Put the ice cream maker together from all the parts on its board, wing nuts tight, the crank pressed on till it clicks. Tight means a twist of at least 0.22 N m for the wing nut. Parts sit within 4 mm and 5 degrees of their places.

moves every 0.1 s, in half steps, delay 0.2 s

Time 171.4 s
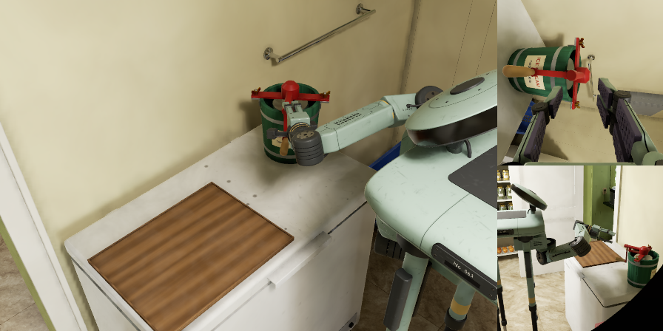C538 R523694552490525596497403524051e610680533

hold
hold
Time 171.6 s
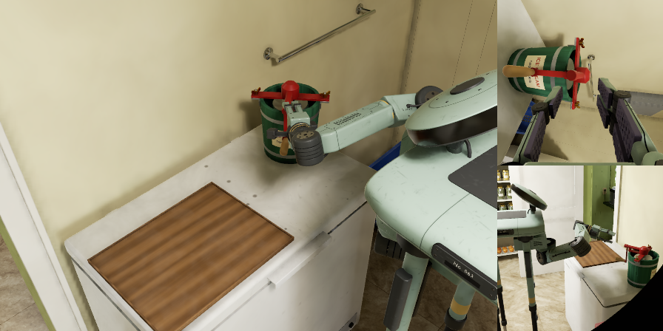C538 R523694552490525596497403524051e610680533

done
